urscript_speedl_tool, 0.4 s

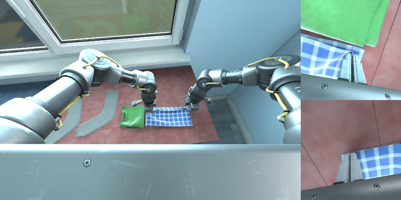R 254 748 345, 0 100 0, 4 0 -100, 3. L -11 747 333, 0 100 0, -5 0 100, 3. Base. Head 0 61. Camera 1549, 0 88 48, 100 0 0

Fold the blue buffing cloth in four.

speedl(in_tool([-0.001, 0.000, 0.001, 0.00, 0.00, 0.00]), a=5) # right
rq_move(182) # right
speedl(in_tool([0.000, 0.001, 0.001, 0.00, 0.00, 0.00]), a=5) # left
rq_move(182) # left
set_base([0.000, 0.000, 0.000])
set_head([0.00, 0.00])
